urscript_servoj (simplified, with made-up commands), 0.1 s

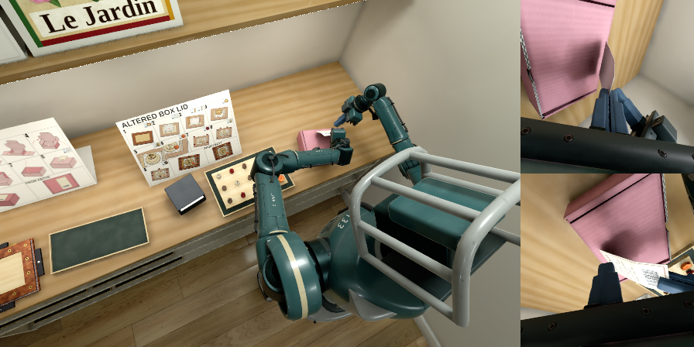R joints 48 30 -28 69 61 -97 -51, 566 -253 146, 5 35 -93, -92 38 9, 0. L joints 75 -8 -103 79 24 -62 6, 507 -198 165, 70 -35 -62, 63 -9 77, 0. Torso joints 471. Base. Camera 61 338 1063, 36 -19 -91, -28 -96 9
right: servoj([0.8359, 0.5159, -0.4800, 1.2087, 1.0626, -1.7003, -0.8872])
right: rq_move(255)
left: servoj([1.3132, -0.1387, -1.7910, 1.3853, 0.4211, -1.0737, 0.0982])
left: rq_move(255)
set_torso([0.471])
set_base([0.000, 0.000, 0.0000])

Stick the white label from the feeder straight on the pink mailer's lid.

right: servoj([0.8244, 0.4965, -0.4916, 1.2140, 1.0494, -1.6812, -0.8701])
left: servoj([1.2866, -0.1388, -1.8075, 1.3863, 0.3879, -1.0739, 0.1193])
set_base([0.000, 0.000, 0.0001])
